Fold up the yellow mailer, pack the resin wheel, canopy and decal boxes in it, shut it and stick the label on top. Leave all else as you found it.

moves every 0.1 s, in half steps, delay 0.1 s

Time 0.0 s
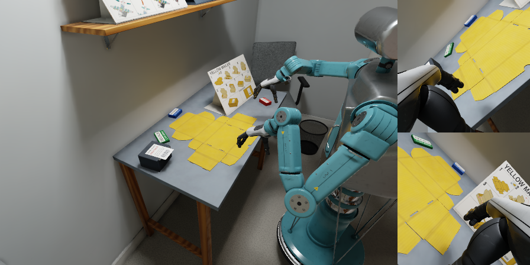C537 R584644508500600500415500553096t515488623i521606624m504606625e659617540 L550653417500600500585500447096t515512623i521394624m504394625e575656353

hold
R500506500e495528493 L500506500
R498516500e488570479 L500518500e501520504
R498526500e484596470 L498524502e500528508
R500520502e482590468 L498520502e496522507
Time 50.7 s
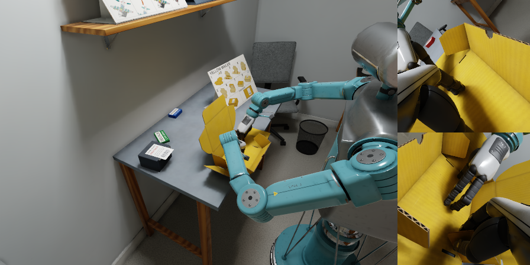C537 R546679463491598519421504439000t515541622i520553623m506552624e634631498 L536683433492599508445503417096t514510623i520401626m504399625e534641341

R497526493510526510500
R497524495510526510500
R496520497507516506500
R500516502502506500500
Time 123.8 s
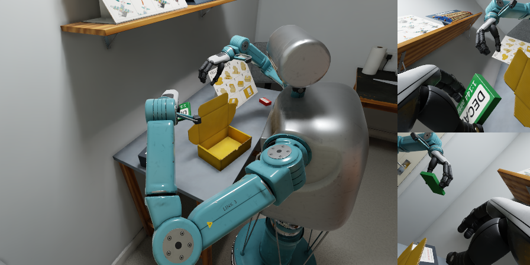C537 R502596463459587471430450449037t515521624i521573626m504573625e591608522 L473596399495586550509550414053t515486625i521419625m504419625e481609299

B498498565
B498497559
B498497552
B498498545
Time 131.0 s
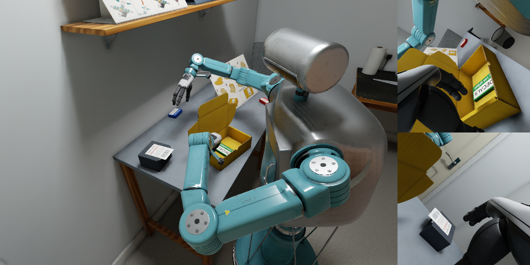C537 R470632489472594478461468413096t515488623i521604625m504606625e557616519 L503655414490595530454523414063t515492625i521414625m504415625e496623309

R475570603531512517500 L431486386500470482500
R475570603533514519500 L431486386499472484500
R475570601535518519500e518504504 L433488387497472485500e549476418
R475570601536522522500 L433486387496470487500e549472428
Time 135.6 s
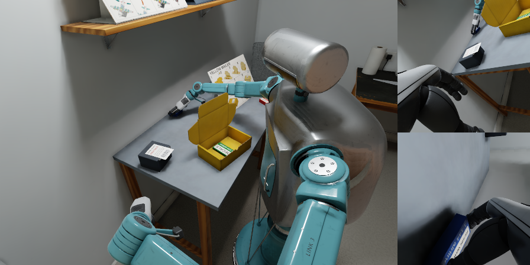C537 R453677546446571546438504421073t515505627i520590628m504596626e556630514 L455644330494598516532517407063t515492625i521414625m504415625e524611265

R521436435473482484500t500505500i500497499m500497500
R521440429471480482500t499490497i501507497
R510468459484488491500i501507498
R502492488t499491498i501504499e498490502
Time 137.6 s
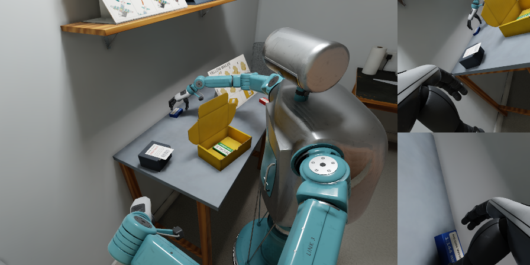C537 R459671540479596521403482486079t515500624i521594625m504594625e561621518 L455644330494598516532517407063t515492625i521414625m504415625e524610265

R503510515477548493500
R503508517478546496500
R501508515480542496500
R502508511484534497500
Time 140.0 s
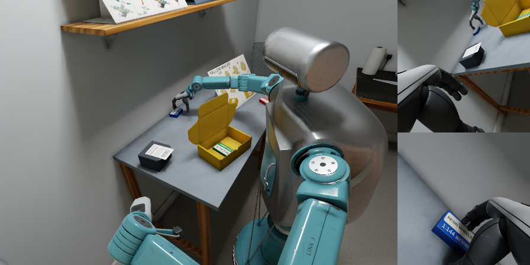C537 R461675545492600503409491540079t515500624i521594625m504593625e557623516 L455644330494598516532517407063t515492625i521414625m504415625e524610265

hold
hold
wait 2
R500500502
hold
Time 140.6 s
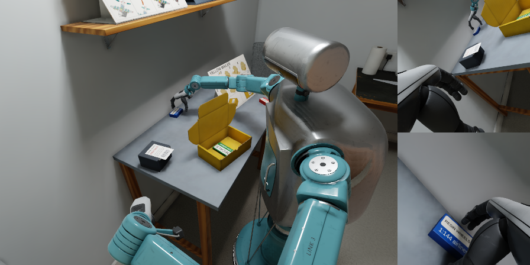C537 R459674545492600503409491540079t515500624i521594625m504594625e555623516 L455644330494598516532517407063t515492625i521414625m504415625e524610265

R500500502
hold
hold
R492504498t500499500i500501500m500501500
R484508497t500493500i500506500m500507500
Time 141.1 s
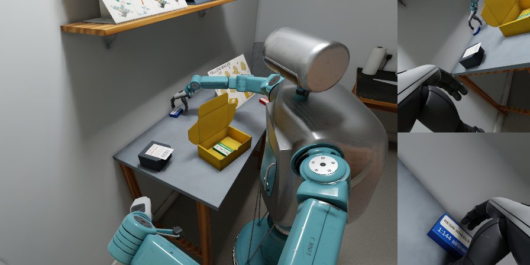C537 R459674546492600504409491540079t515500624i521594625m504594625e554623516 L455644330494598516532517407063t515492625i521414625m504415625e524610265

R482510498502500502500t500492500m500508501
R484512499i500505500m500506500
R490518500
R492522500m500503499
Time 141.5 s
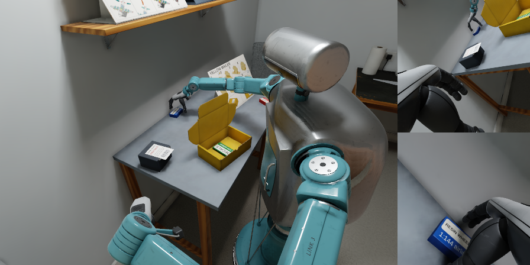C537 R456676545491599504409490540093t515492624i521601625m504599626e552625514 L455644330494598516532517407063t515492625i521414625m504415625e524610265

R495524503m500505499
R496524501m500508499
R496524501m500509499
R498522502m500510499
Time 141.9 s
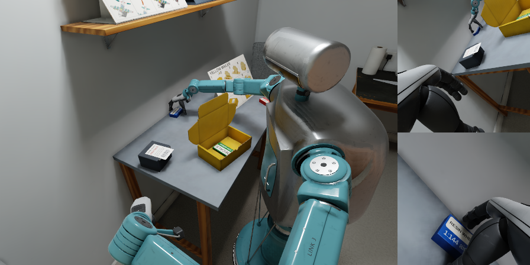C537 R455680545490599505409489540092t515492624i521602625m504596626e551627513 L455644330494598516531517407063t515492625i521414625m504415625e524610265

Rm500511499
Rm499511498
R496504501m499512498
Rm499513497
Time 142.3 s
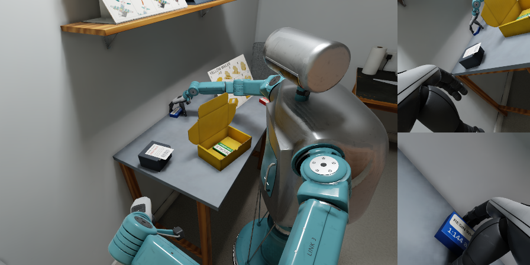C537 R456682545490599505409489540093t515492624i521602625m505598626e551627512 L455644330494598516532517407063t515492625i521414625m504415625e524610265

Rt500502500i500497500m499506498
R502504500t500505501i500497501m499501499
R507504497t500512502i499493501m500498499
R507504497t501518502i499489501m500494500
Rt501521502i499487501m500493500
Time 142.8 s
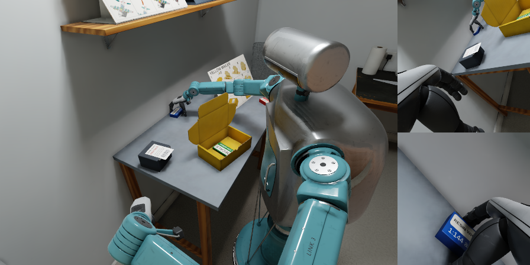C537 R456682545490599505409489540088t515495625i521598626m504598625e551627513 L455644330494598516532517407063t515492625i521414625m504415625e524610265

Rt501519500i500491500m500493500
R500506500t501514499i500493500m500495500
Rt500511499i500494500m500495500
Rt500510498i500492499m500493500
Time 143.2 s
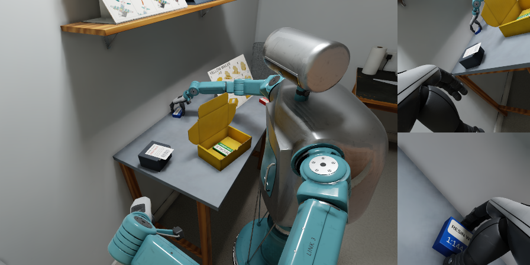C537 R456682545491599504409490540056t516516626i520584627m504589625e552627513 L455644330494598516532517407063t515492625i521414625m504415625e524610265

Rt500513497i500488498m500490499
Rt501517496i500485497m500487499
Rt501519495i500485497
Rt501520496i500485498m500489499
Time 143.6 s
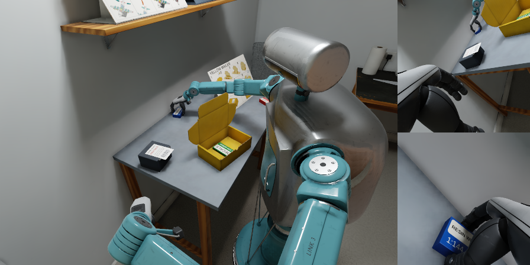C537 R456682545491599504409490540050t515517625i521581626m504583625e552627513 L455644330494598516532517407063t515492625i521414625m504415625e524610265

Rt501520496i500487498
hold
R502500500
R504488499
R507474497
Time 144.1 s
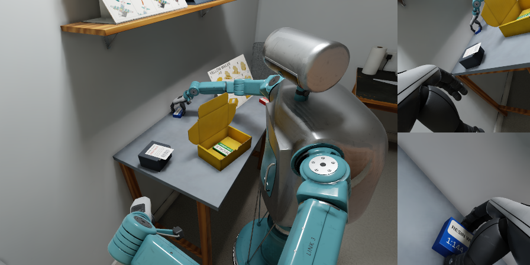C537 R457682545491600504409490540050t516516625i521579625m504581625e552627513 L455644330494598516532517407063t515492625i521414625m504415625e524610265

R509464498t501522495
R508460491500498500500
R513446454496486491500
R519430416493472482500
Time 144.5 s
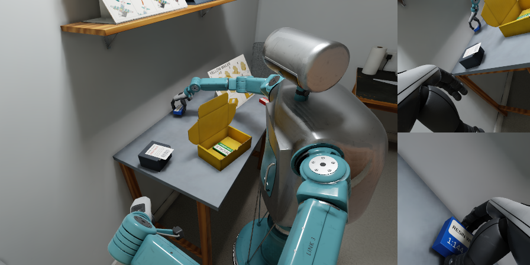C537 R459673540493600503407493536050t516516624i521579625m504581626e556623516 L455644330494598516532517407063t515492625i521414625m504415625e524610265

R521422396491464482500t501521496
R522422392489462485500
R524422393486464487500e502470509
R524422393486464491500
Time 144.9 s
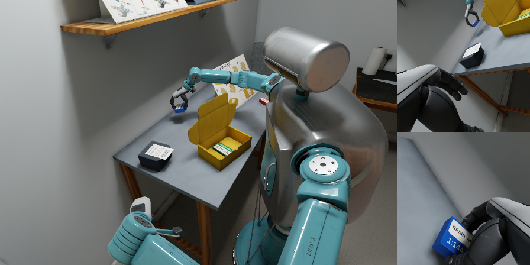C537 R465656518504600496401505511050t516516624i521579625m504581626e558617519 L455644330494598516532517407063t515492625i521414625m504415625e524610265

R524422393484464497500
R526422393484464501500
R526422393483466505500
R526422393484466509500
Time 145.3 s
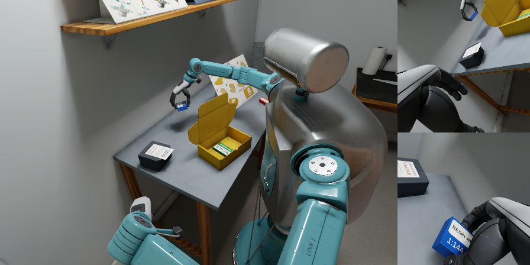C537 R469642497506599488401505487050t516516624i521579625m504581626e558614519 L455644330494598516532517407063t515492625i521414625m504415625e524610265

R526422393483464513500
R528422393482464517500
R528422391483466521500
R528422391485466525500
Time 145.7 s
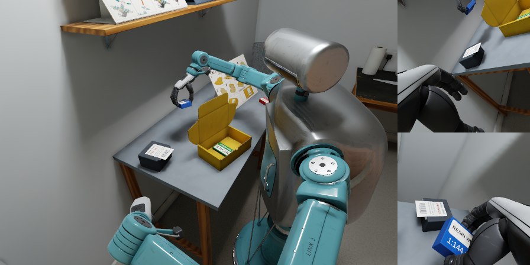C537 R476623471499597477409489460050t516516624i521579625m504581626e556613519 L455644330494598516532517407063t515492625i521414625m504415625e524610265

R528422393486464530500
R528422393487464532500e475500491
R528424393489462536500
R527426397490464539500
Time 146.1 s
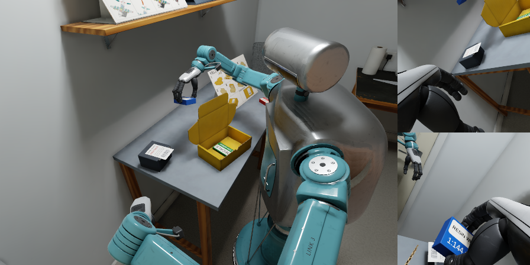C537 R481607448483593467428465440050t516516624i521579625m504581626e550613517 L455644330494598516532517407063t515492625i521414625m504415625e524610265

R523440415493470535500
R519454436496478530500
R511474466498488518500
hold
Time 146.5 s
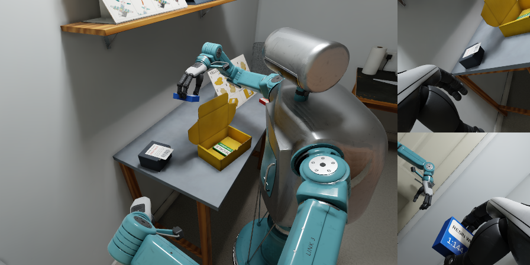C537 R485597434470587461447451431050t516516624i521579625m504581626e544614514 L455644330494598516532517407063t515492625i521414625m504415625e524610265

R498500500498498500500
hold
Rm500490497
L500498500
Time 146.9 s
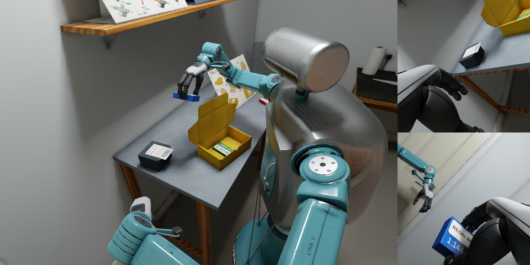C537 R485596433470587460449450430050t516516624i521579625m504581626e543614513 L455644330494598516532517407063t515492625i521414625m504415625e524610265

R502490500e498494498 L500488500e501506504
R504472501e498482491 L502470500e500506510
R504454499e496470487 L502456498e501500515
R502446498e495462487 L502448498500500502500e498492518
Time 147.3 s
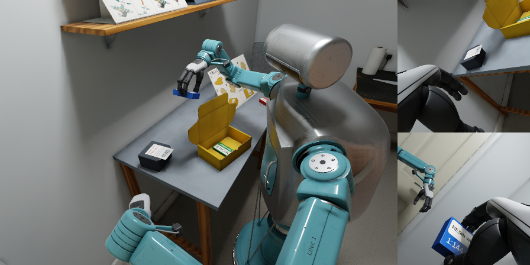C537 R485592433470586459449450430050t516515624i521579625m504581625e543612512 L455639330494598516531517407063t515492625i521414625m504415625e524611266

R500452500e496462487 L500452500e498488518
R498456500t500520496e498464487 L498458502e496486520
R498460502e500466490 L498462500e498486520
R498470500e506472491 L500472500e498488520
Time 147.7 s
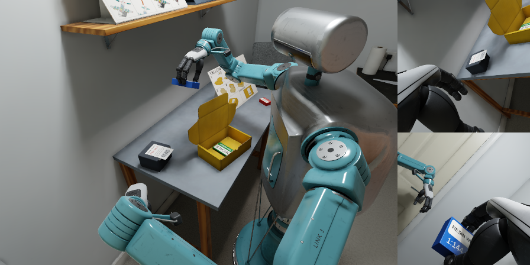C537 R485580433470587459449450430050t516515624i521579625m504581625e542602509 L455628330494598517531518407063t515492625i521414625m504415625e524608271

R498488500t500522496e506486493 L500488500500500498500e498500518
L498500500e498506512
hold
R498498500
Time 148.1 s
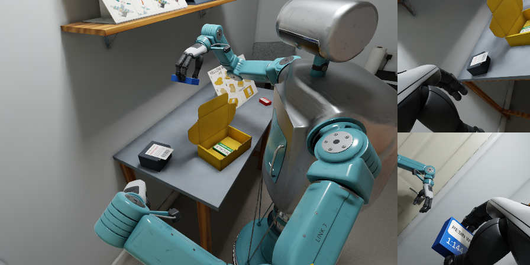C537 R485579433471587459449450430050t516515624i521579625m504581625e543601508 L455627330495598517531518407063t515492625i521414625m504415625e524608274

R500498500
hold
B499501494
B498502484
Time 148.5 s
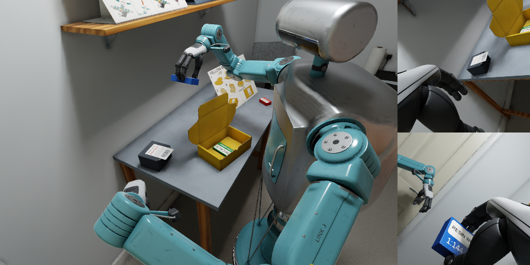C537 R485579434470587460448450431050t516515624i521579625m504581625e544601508 L455626331495598517531518407063t515492625i521414625m504415625e523608274

B496504472
B495505460
B494506450
B493508442
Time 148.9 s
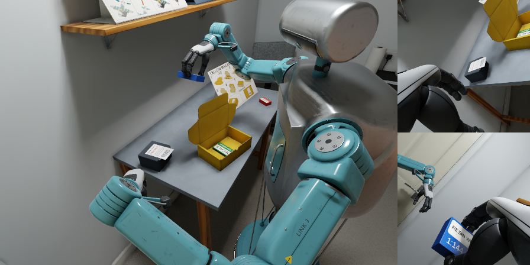C537 R492579442466587463442450436050t516515624i521579625m504581625e554601510 L452626342496598517522518404063t515492625i521414625m504415625e516608278

B491509435
B491510429
B491510426
B491510425
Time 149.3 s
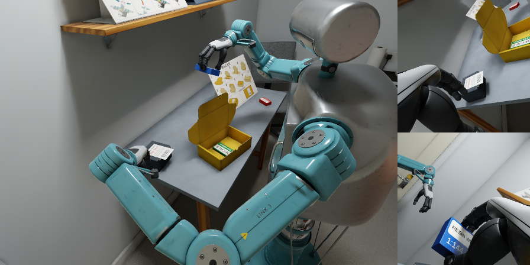C537 R511579459458586472428450451050t516515624i521579625m504581625e591601510 L449626371500598518499518402063t515492625i521414625m504415625e495608295

B491510426
B491509429
B492509435
B493508442
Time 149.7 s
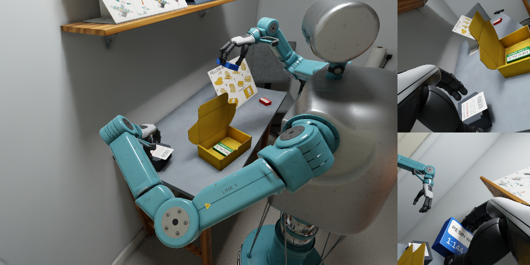C537 R530579469454586480420450466050t516515624i521579625m504581625e615601504 L452626395504598517479518404063t515492625i521414625m504415625e483608309

B493507450
L500500500 B495505460
B496503471
B498502483
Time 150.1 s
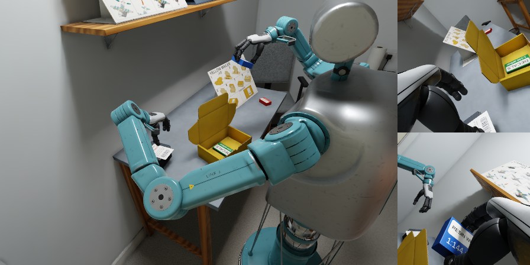C537 R545579473451586487416450478050t516515624i521579625m504581625e636601496 L457626412506598516466518408063t515492625i521414625m504415625e475608324

hold
hold
hold
hold
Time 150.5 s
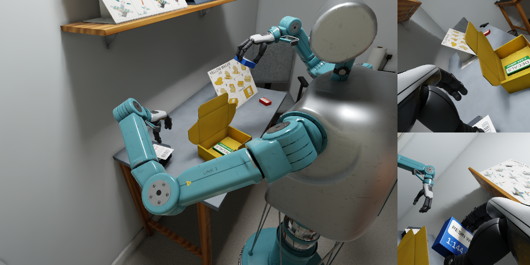C537 R546579474451587488416450480050t516515624i521579625m504581625e639601494 L458626414507598516464518408063t515492625i521414625m504415625e474608327

R474544476499514494500
R444588452496528489500
R434602434495536487500
R439600427495538485500
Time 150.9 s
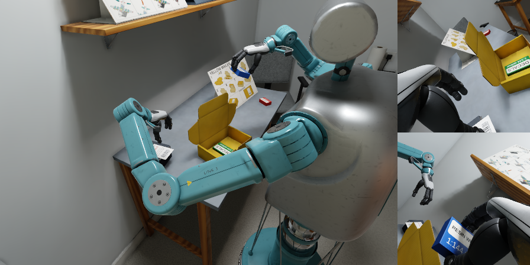C537 R539591468455589493411455492050t516515624i521579625m504581625e637603493 L458626414506598516464518408063t515492625i521414625m504415625e474608327

R444598421495540485500
R449600420495542485500e387554463
R452604423495546485500
R459610430495548485500
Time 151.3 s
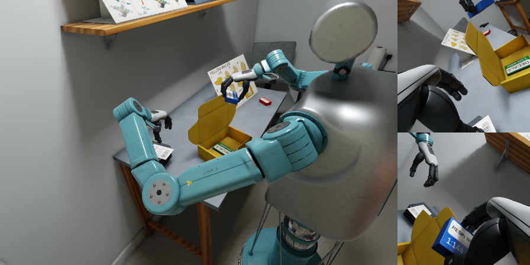C537 R528613452465594501408466521050t516515624i521579625m504581625e617612489 L458626414506598516464518408063t515492625i521414625m504415625e474608327

R468618447495552483500
R477628465494552480500
R487632485494552480500e467552440
R495630503496550481500e486546450
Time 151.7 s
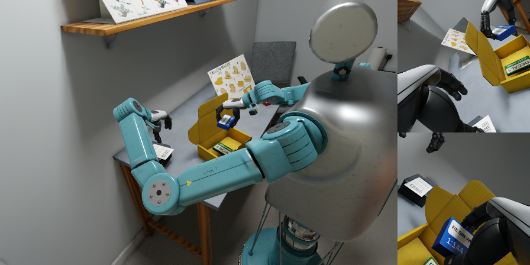C537 R522643442482598508422481560050t516515624i521579625m504581625e598628472 L458626414506598516464518408063t515492625i521414625m504415625e474608327

R501610516495540483500e499538463
R504584519496528489500e507528475
R505546513499516494500
R503516505
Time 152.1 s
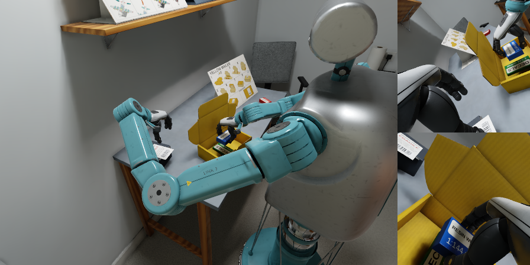C537 R523661446493599508436489576050t516515624i521579625m504581625e599634466 L458626414506598516464518408063t515492625i521414625m504415625e474608327

hold
R500500500
hold
Rt499521497m501490498
hold
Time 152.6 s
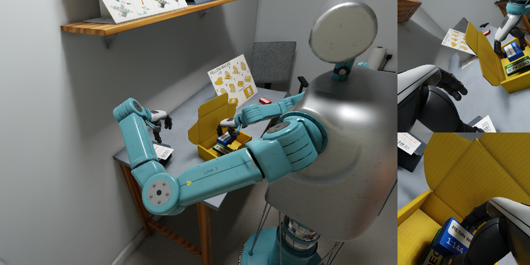C537 R523661446494599508436489576050t516515624i521579625m504581625e599634466 L458626414507598516464518408063t515492625i521414625m504415625e474608327

R498500500
Rt500522496i499489499
hold
hold
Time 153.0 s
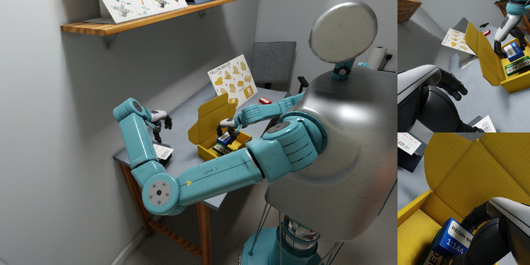C537 R523662446494599508436489576050t515515625i521578625m505580625e599634466 L458626414507598516464518408063t515492625i521414625m504415625e474608327

R493528507
R485556513
R490566510
R497562504t502522496
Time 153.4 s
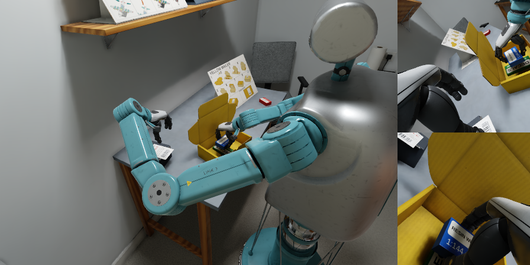C537 R521669447494599508436490576050t515515625i520579626m505580625e600636465 L458626414507598516464518408063t515492625i521414625m504415625e474608327

R500548500e511510496
R500530500t501517497i500491499m500492498
R500514500t500506500i500497500m500497500
Rt499500500i500501500m500501500
